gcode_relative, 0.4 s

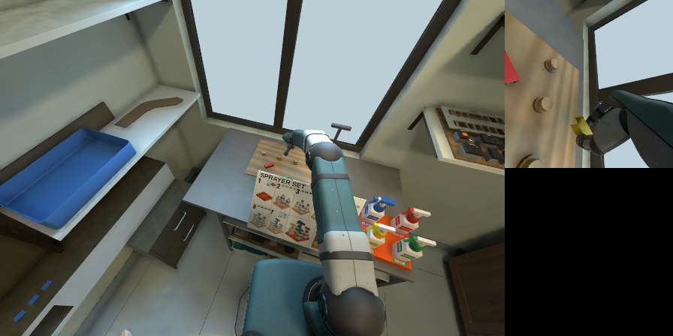R 823 108 92, 27 -34 -90, 78 62 0, 7, tips 15 31 124, 15 61 125, 7 45 63. Base. Camera 14 187 885, 60 11 -79, 19 -98 0

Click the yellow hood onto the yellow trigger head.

G91 G1 X0.3 Y-0.8 Z33.5 A0.0 B0.0 C0.0 S0.0
